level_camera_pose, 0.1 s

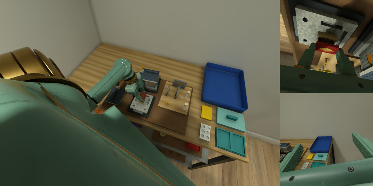R 560 194 -177, 14 7 99, 99 -9 -13, 110. L 12 586 397, 43 89 -14, 32 0 95, 46. Base. Head 46 55. Camera 668, 0 82 58, 100 0 0
R640548206514507599599491487110 L503647349543589486532500595046 B500500500 E500500

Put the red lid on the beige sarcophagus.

L504648348543589484535500594037
